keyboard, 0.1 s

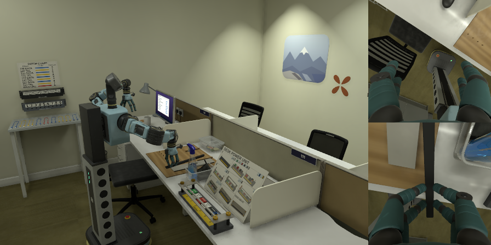R -99 822 1755, 0 100 1, 60 0 -80, 9, tips 19 -13 130, 19 13 130, -19 13 130, -19 -12 130. L -487 545 2271, 0 100 1, 83 1 -56, 112, tips 19 66 131, 19 -66 131, -19 -66 131, -19 66 131. Base. Camera 1672, -1 28 96, 100 2 0

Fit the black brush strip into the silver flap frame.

R> d2 r4 s11 q6 x9
